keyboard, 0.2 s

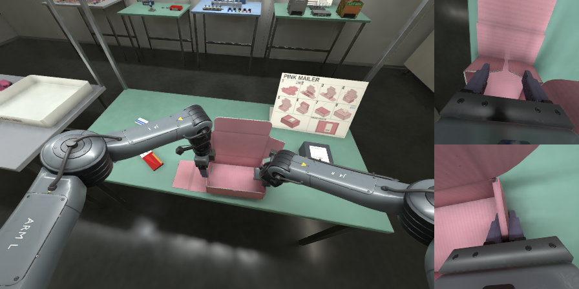R 207 686 355, 8 89 44, 99 -2 -13, 15. L -45 628 365, 9 100 -3, 15 2 99, 69. Base. Head 8 52. Camera 715, 0 79 62, 100 0 0

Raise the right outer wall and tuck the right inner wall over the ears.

R> x1
